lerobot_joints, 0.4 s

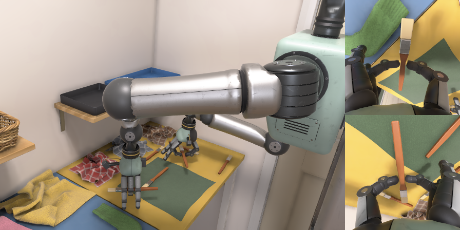R joints 5 -4 -7 98 -10 -101 -23, 499 -147 851, 5 2 -100, 76 65 6, 12, tips 0 -17 128, 23 83 143, 0 13 130, -23 89 140. L joints 80 30 -112 86 -65 -6 -81, 520 192 861, -3 3 -100, 68 -74 -4, 12, tips 0 17 129, 23 -82 143, 0 -13 130, -23 -82 143. Torso joints 856. Base. Camera -24 854 1549, 47 -79 -41, -84 -54 8
{"right_j1.pos": 5.3, "right_j2.pos": -3.7, "right_j3.pos": -6.9, "right_j4.pos": 98.0, "right_j5.pos": -10.5, "right_j6.pos": -100.6, "right_j7.pos": -22.9, "right_grip.pos": 9, "right_thumb_x.pos": 0.0, "right_thumb_y.pos": -16.9, "right_thumb_z.pos": 128.5, "right_index_x.pos": 23.0, "right_index_y.pos": 82.9, "right_index_z.pos": 142.6, "right_middle_x.pos": 0.0, "right_middle_y.pos": 12.7, "right_middle_z.pos": 130.3, "right_ring_x.pos": -23.0, "right_ring_y.pos": 89.1, "right_ring_z.pos": 140.0, "left_j1.pos": 80.2, "left_j2.pos": 30.0, "left_j3.pos": -112.2, "left_j4.pos": 85.7, "left_j5.pos": -64.5, "left_j6.pos": -6.2, "left_j7.pos": -81.4, "left_grip.pos": 10, "left_thumb_x.pos": 0.0, "left_thumb_y.pos": 17.2, "left_thumb_z.pos": 128.5, "left_index_x.pos": 23.0, "left_index_y.pos": -82.1, "left_index_z.pos": 142.8, "left_middle_x.pos": 0.0, "left_middle_y.pos": -12.9, "left_middle_z.pos": 129.9, "left_ring_x.pos": -23.0, "left_ring_y.pos": -82.4, "left_ring_z.pos": 142.9, "t1.pos": 856.5, "forward.pos": 0.0, "left.pos": 0.0, "turn_left.pos": 0.0}

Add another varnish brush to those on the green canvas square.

{"right_j1.pos": 8.7, "right_j2.pos": -2.8, "right_j3.pos": -18.5, "right_j4.pos": 94.1, "right_j5.pos": -1.5, "right_j6.pos": -98.8, "right_j7.pos": -3.7, "right_grip.pos": 0, "right_thumb_x.pos": 0.0, "right_thumb_y.pos": -14.5, "right_thumb_z.pos": 127.2, "right_index_x.pos": 23.0, "right_index_y.pos": 83.0, "right_index_z.pos": 142.6, "right_middle_x.pos": 0.0, "right_middle_y.pos": 8.6, "right_middle_z.pos": 128.3, "right_ring_x.pos": -23.0, "right_ring_y.pos": 91.8, "right_ring_z.pos": 137.7, "left_j1.pos": 80.0, "left_j2.pos": 30.6, "left_j3.pos": -110.7, "left_j4.pos": 84.1, "left_j5.pos": -65.3, "left_j6.pos": -5.2, "left_j7.pos": -69.4, "left_grip.pos": 0, "left_thumb_x.pos": 0.0, "left_thumb_y.pos": 14.4, "left_thumb_z.pos": 127.2, "left_index_x.pos": 23.0, "left_index_y.pos": -82.2, "left_index_z.pos": 142.7, "left_middle_x.pos": 0.0, "left_middle_y.pos": -9.1, "left_middle_z.pos": 128.4, "left_ring_x.pos": -23.0, "left_ring_y.pos": -82.5, "left_ring_z.pos": 142.5, "t1.pos": 855.8, "forward.pos": 0.1, "left.pos": 0.1, "turn_left.pos": 0.0}
